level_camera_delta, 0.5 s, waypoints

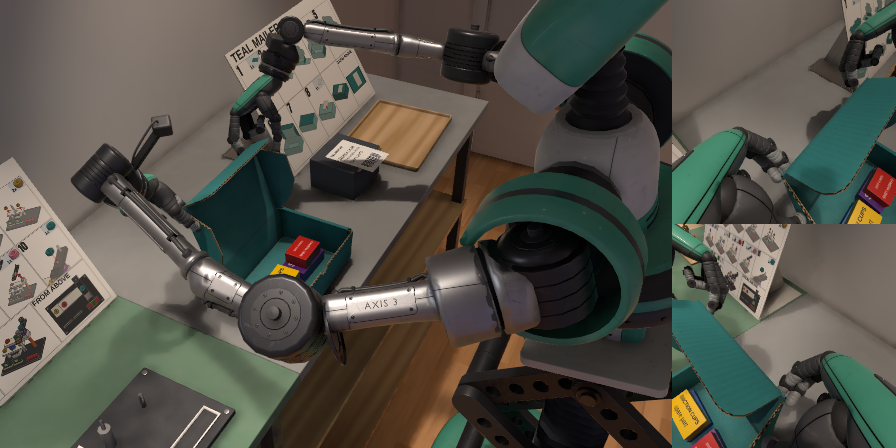R -148 699 1048, 23 82 -52, -97 24 -6, 38, tips 15 20 124, 24 73 125, 6 73 125, -10 40 66, -22 39 60. L -252 698 848, 56 82 12, 51 -24 -83, 38, tips 15 -20 125, 23 -73 126, 6 -73 126, -9 -40 65, -22 -39 59. Base. Camera 1635, -1 64 77, 100 1 0

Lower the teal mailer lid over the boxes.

R534498469514500528499t500500500i500500500m500500499r500500499l501501499 L545499490515500528501t500499500i500500500m500500500r500500500l500500501 B500500500
